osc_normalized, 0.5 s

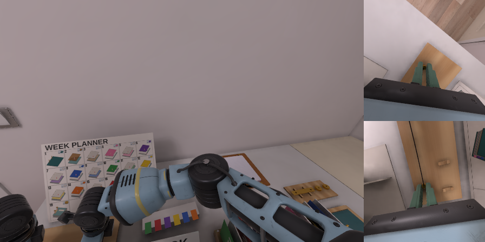R 433 177 28, 2 23 -97, 99 -12 0, 10. L 456 370 28, -6 22 -97, 96 27 0, 10. Base. Camera 172 -28 594, 83 -27 -49, -31 -95 0

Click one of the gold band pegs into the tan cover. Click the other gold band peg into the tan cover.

[-0.001, 0.000, 0.085, 0.000, 0.000, 0.000, 1.00, -0.001, -0.003, 0.081, 0.000, 0.000, 0.000, 1.00, 0.000, 0.000, 0.000]
